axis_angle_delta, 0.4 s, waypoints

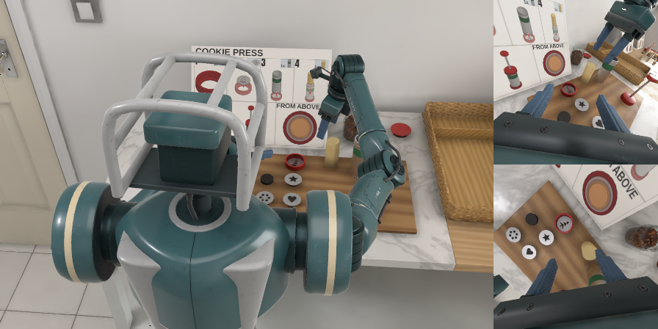R 624 -246 172, 10 17 -98, 89 -46 1, 68. L 551 -60 155, 59 -72 -36, -76 -65 7, 77. Base. Camera -584 -138 1133, 73 7 -68, 8 -100 -2

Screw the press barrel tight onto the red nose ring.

right position: -1.1 -10.8 1.1; rotation: -0.42 0.14 0.89 28.4
left position: 5.2 -7.0 -9.5; rotation: 0.88 -0.01 0.48 6.7
base: 0.0 0.0 0.0
